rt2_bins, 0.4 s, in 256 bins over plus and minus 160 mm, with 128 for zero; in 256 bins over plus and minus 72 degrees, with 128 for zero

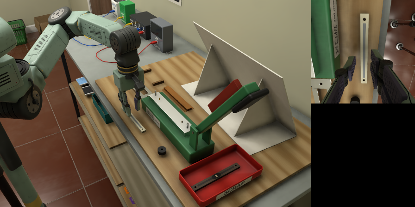R 490 -217 67, 0 0 -100, -93 37 0, 28. Camera -28 -731 638, 62 49 -61, 60 -80 -3

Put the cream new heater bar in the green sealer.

0 125 126 104 128 128 128 230
